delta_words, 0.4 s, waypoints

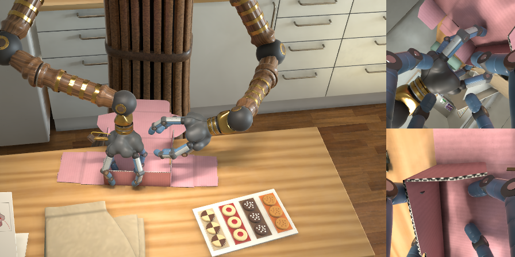R -163 1488 1230, 0 97 -24, 72 17 67, 83, tips 0 -53 179, 50 -2 177, -1 49 177, -52 0 179. L -45 1357 1273, -90 43 2, 43 90 -1, 84, tips 0 55 180, 49 0 179, 0 -48 179, -49 0 179. Base. Camera 2365, 3 71 70, 100 -5 0

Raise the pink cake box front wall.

R left 2 down 11 near 1 tipnear 1 open 3t500503499i504504503m503505503r499500500 L right 7 down 6 away 93 tipright 2 close 6t500494498i500500500m500499500r500500500 B500500500
